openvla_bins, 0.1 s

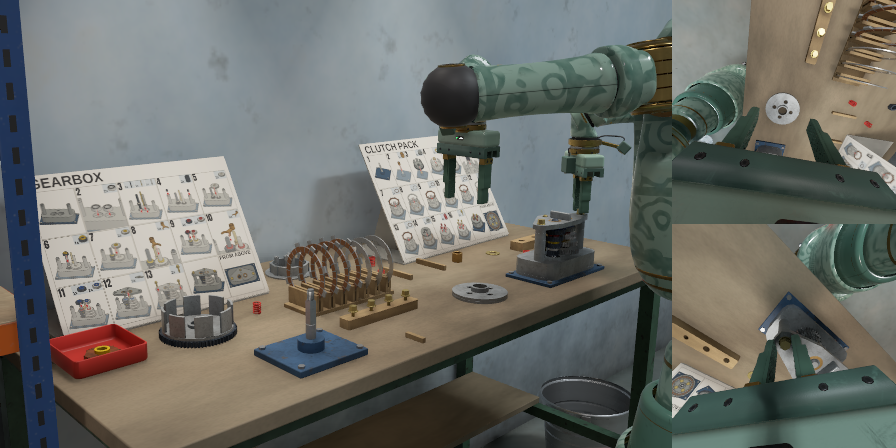R 548 -39 1666, 1 98 20, 9 20 -98, 22. L 242 -56 1390, 0 98 22, -66 -17 73, 67. Base. Camera 466, 0 -98 -22

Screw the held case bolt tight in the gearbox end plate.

128 128 127 128 85 120 51 128 128 128 128 128 128 156 128 128 128
